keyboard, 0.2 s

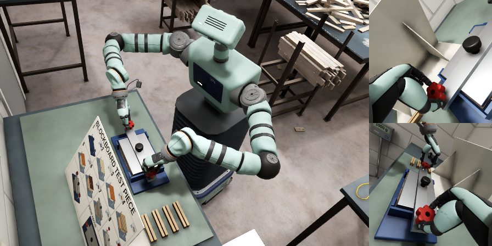R -109 902 780, 24 97 -6, 3 -6 -100, 15, tips 13 20 105, 13 57 105, 5 38 53. L 1 902 560, -2 100 -1, 96 2 28, 16, tips 13 -19 104, 14 -58 105, 5 -38 52. Base. Camera 1830, 10 74 67, 99 -14 0

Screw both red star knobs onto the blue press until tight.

R> f2 x15 L> f3 x15
